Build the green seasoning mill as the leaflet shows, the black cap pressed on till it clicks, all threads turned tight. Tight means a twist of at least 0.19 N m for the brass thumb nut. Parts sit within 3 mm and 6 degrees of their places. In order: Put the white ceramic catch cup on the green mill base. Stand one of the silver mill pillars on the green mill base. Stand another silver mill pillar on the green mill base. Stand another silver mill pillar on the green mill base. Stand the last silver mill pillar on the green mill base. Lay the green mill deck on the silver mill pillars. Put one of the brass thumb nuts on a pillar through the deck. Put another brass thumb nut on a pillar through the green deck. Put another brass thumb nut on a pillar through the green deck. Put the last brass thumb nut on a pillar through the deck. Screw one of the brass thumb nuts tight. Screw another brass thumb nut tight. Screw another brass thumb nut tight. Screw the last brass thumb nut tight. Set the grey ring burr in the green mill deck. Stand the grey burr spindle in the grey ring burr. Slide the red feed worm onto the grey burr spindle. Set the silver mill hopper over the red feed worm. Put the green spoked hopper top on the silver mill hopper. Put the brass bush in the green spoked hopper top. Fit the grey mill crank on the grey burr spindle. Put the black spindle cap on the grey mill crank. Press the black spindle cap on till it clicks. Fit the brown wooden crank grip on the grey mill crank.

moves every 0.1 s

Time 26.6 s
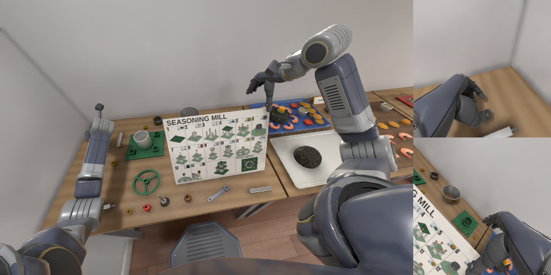C551 R549573359500600500458500591096t515488623i521606624m504606625r487607622l472604602e607572299 L365635362489585551598500521015t515474624i516432626m506456574r490460566l479461560e410608265

hold
L503499502
L507499505
L514499510
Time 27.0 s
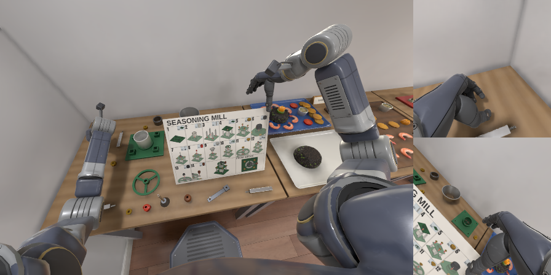C551 R549573359500600500458500591096t515488623i521606624m504606625r487607622l472604602e607572299 L366635363489585551598500521015t515474624i516432626m506456574r490460566l479461560e411608267

L520499514500501499500
L522499516
L521499515
L516499512
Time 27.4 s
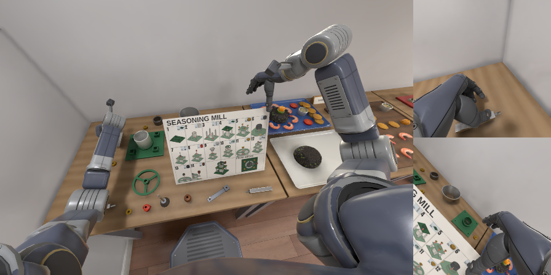C552 R549573359500600500458500591096t515488623i521606624m504606625r487607622l472604602e607572299 L375635370490586551598500520015t515474624i516432626m506456574r490460566l479461560e413606272

L509499507
L504499502
L501499500501501500500
hold
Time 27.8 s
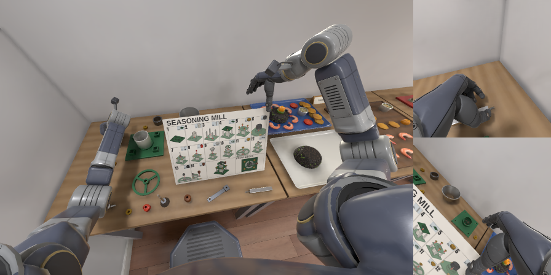C552 R549573359500600500458500591096t515488623i521606624m504606625r487607622l472604602e607572298 L378635373490585551598500520015t515474624i516432626m506456574r490460566l479461560e414605274

hold
L497499496
L492500492500499500500
L486500487
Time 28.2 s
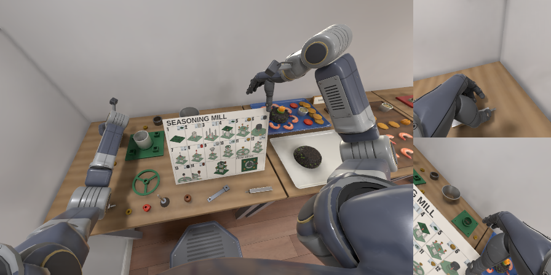C552 R549573359500600500458500591096t515488623i521606624m504606625r487607622l472604602e607572298 L377634372490585551598500520015t515474624i516432626m506456574r490460566l479461560e414606273

L480500483500499500500e492502489
L478500482500499500500e491502488
L479499483500499500500
L484500487500499500500
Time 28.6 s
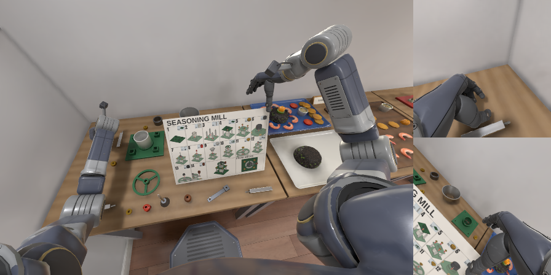C551 R549574359500600500458500591096t515488623i521606624m504606625r487607622l472604602e607572298 L368635365489585551598500521015t515474624i516432626m506456574r490460566l479461560e411607267

L490500491
L496499495
L499499498
hold
hold
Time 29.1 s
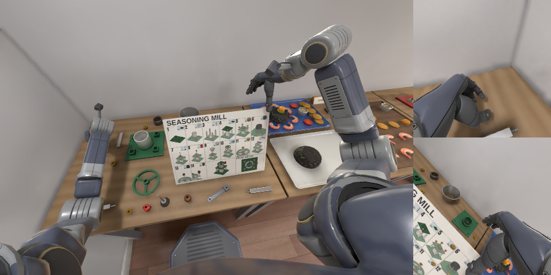C552 R549574359500600500458500591096t515488623i521606624m504606625r487607622l472604602e607572299 L365635362489585551598500522015t515474624i516432626m506456574r490460566l479461560e410608266

L503499502
L508499505
L515499509
L520498513500501501500
